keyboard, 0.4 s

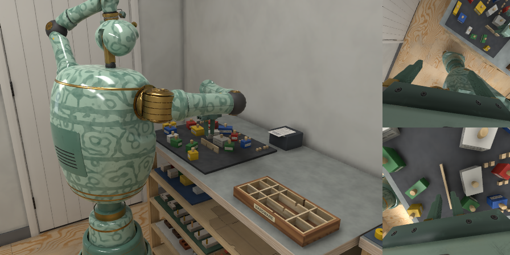R 80 587 1531, 0 100 -1, 85 0 53, 22. L -339 195 1574, 6 100 7, 77 0 -63, 110. Base. Camera 680, 0 34 94, 100 1 0

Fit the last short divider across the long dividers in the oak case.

R> d1 f6 e1
